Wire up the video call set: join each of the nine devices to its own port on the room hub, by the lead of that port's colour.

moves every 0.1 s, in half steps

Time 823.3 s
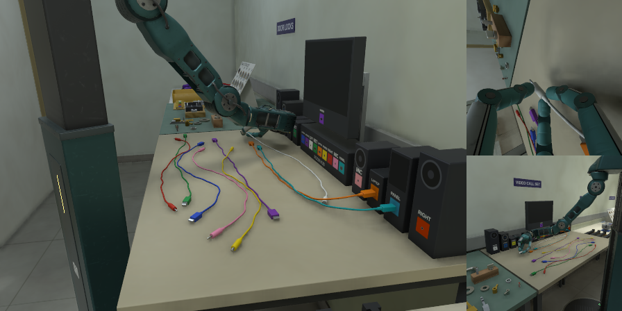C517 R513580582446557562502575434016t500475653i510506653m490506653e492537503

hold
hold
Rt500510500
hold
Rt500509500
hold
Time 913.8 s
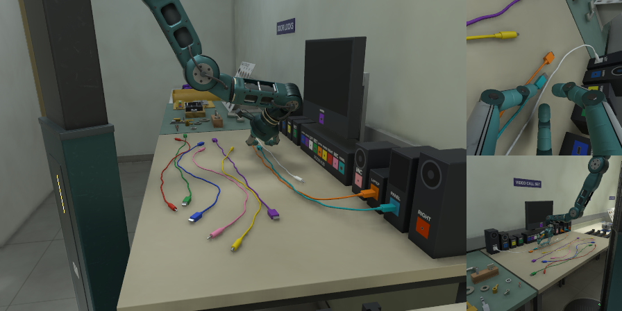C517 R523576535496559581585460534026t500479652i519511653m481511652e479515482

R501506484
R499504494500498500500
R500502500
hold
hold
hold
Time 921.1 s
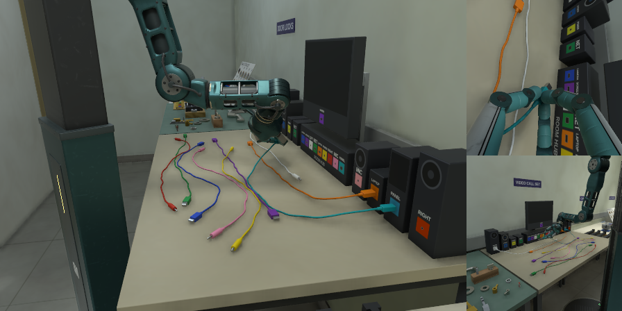C517 R535569511540558571590459483006t500486653i503502648m485508653e463520474

R522492433502538499500
R522492433500538500500
R523490430500538500500
R523492430500538500500
R524494432500536500500
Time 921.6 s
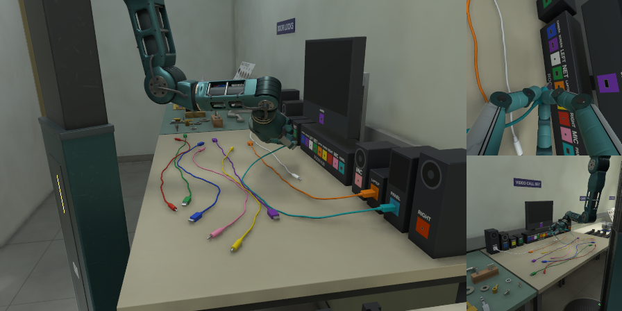C517 R540566495559558556580460456006t500486653i503502648m485508653e457521472

R522496433500538500500
R522498433500538500500
R523502435499538498500
R525504434498538501500
R525510434498538501500
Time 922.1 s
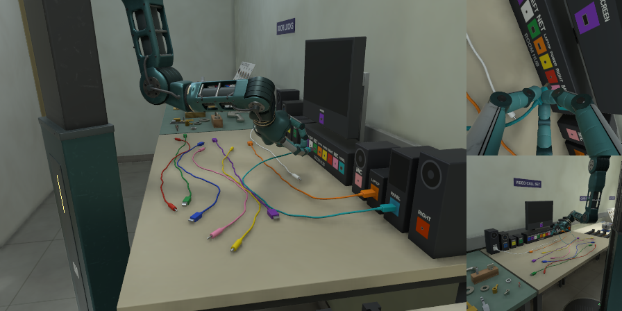C517 R547566476575558533561460432006t500486653i503502648m485508653e454522472

R525512434498536501500
R521516436498536501500
R522520446498530501500
R526528467500520500500
R531530486500510500500
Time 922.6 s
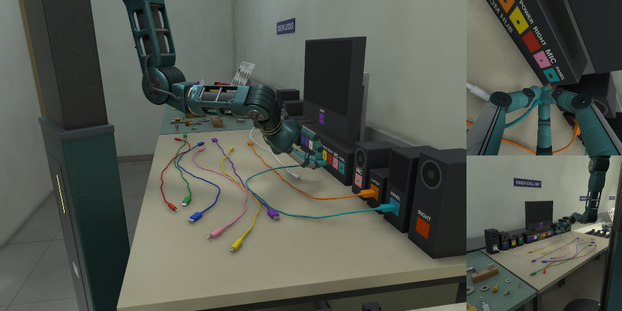C517 R555571461580558510540459418006t500486653i503502648m485508653e456521470

R529528499
R523520502
R511512504
hold
hold
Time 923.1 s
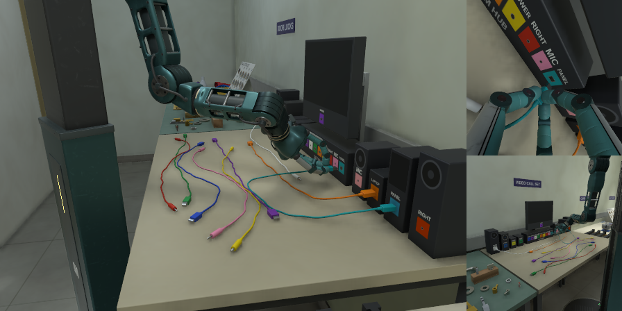C517 R559574461580559510540459418006t500486653i503502648m485508653e461521469

hold
R510504502
R521504503501498502500
R523504502
R519504502
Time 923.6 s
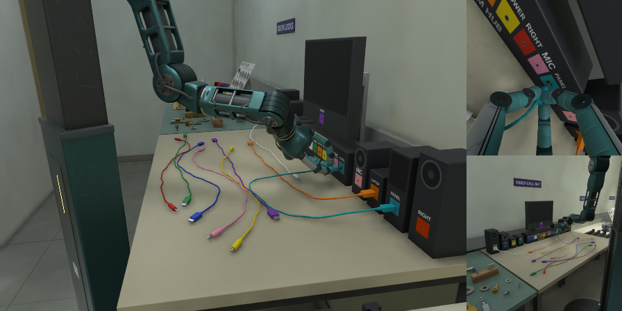C517 R562574462580559510540460418006t500486653i503502648m485508653e464520467

R513504503
R513500503
Rm510495495
Rt500509496i498499499m512494494
Rt500510495i497498498m513493493
